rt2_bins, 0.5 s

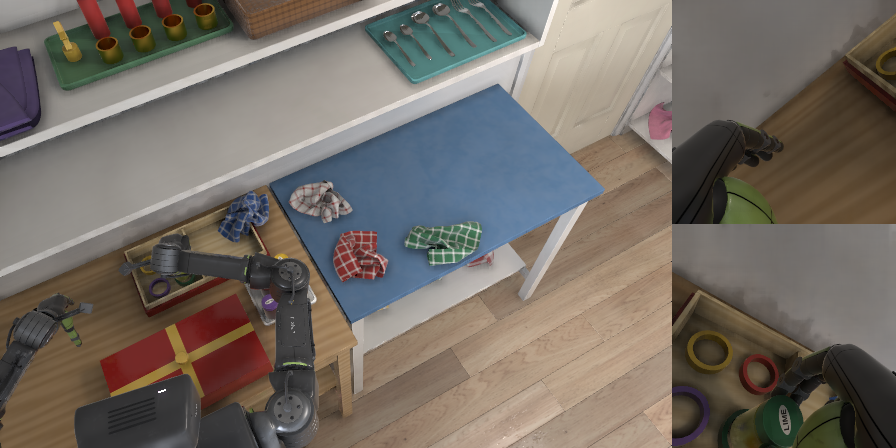R 611 -100 896, 0 0 -100, 99 -16 0, 35, tips 16 21 124, 24 71 125, 6 71 125, -10 43 56, -22 42 51. L 541 180 937, 0 0 -100, -100 0 0, 96, tips 15 12 123, 21 -106 124, 4 -106 125, -13 -107 122, -28 -104 102. Base. Camera -255 -215 2206, 50 -21 -84, -44 -90 -4

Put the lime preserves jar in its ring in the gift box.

0 128 127 118 128 128 128 200 128 128 128 128 128 128 128 128 128 128 128 128 128 128 128 128 128 128 128 128 128 0 128 128 128 128 128 128 128 128 128 128 128 128 128 128 128 128 128 128
